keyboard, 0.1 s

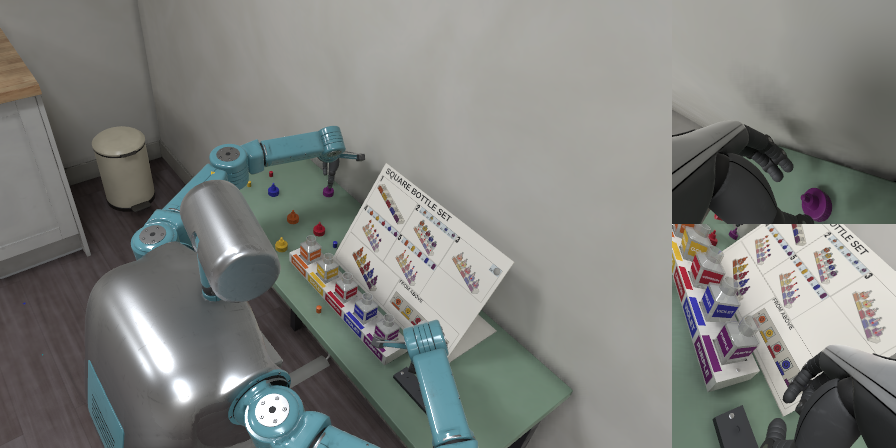R 235 1004 716, -1 100 0, 41 0 91, 11, tips 18 28 106, 17 65 108, 7 43 74. L 41 1027 1378, 0 100 -1, 10 -1 -99, 47, tips 15 -16 124, 23 -78 125, 6 -78 125. Base. Camera 1092, 4 66 75, 100 -6 0

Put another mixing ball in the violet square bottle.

R> d12 f9 s18 L> x1
